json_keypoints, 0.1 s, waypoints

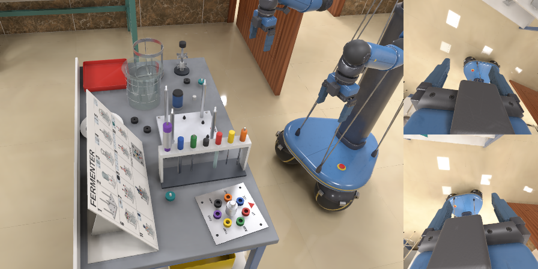R 568 -187 182, 0 0 -100, 0 -100 0, 94. L 582 262 182, 0 0 -100, 0 -100 0, 94. Base. Camera 1449 824 959, -37 -59 -72, -88 47 7
{"right": {"points": [567.7, -187.1, 301.6, 567.7, -130.1, 181.6, 567.6, -244.1, 181.6]}, "left": {"points": [581.7, 262.0, 301.7, 581.7, 205.0, 181.7, 581.7, 319.0, 181.7]}, "base": [0.0, 0.0, 0.000]}

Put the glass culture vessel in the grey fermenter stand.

{"right": {"points": [567.7, -187.1, 301.6, 567.7, -150.1, 181.6, 567.6, -224.1, 181.6]}, "left": {"points": [581.7, 262.0, 301.7, 581.7, 225.0, 181.7, 581.7, 299.0, 181.7]}}
